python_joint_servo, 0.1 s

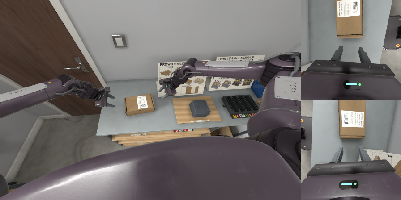R joints 88 54 -112 99 -44 4 38, 511 -181 192, 17 37 -91, 98 6 21, 50. L joints 87 51 -111 97 -45 5 37, 519 163 192, 15 -38 -91, -97 11 -21, 50. Torso joints 883. Base. Head -12 58. Camera 124 -15 779, 51 -11 -85, -21 -98 0
right.servo_j([1.533, 0.948, -1.960, 1.733, -0.762, 0.064, 0.670])
right.gripper.move(0.050)
left.servo_j([1.515, 0.885, -1.931, 1.685, -0.783, 0.085, 0.640])
left.gripper.move(0.050)
torso.move(0.883)
base.move(0.000, 0.000, 0.000)
head.move(-0.211, 1.012)

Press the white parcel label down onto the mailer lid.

finish()
